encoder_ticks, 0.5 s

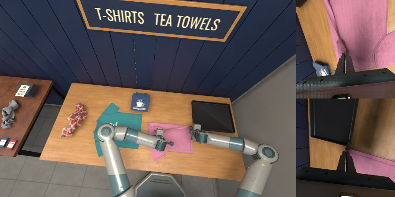R joints 99 36 -109 119 -122 72 0, 642 -152 839, 50 0 -87, -87 -1 -50, 4. L joints 99 34 -106 132 -122 83 14, 564 123 858, 50 1 -87, -87 -2 -50, 5. Torso joints 594. Base. Camera 277 214 1970, 47 2 -88, 11 -99 4
3176,2463,805,3407,663,2871,2053,4,3175,2431,847,3551,665,2994,2206,5,594,0,0,2048

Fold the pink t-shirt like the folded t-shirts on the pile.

3158,2466,784,3445,560,2880,2119,0,3132,2419,813,3587,548,3030,2267,6,594,0,0,2048
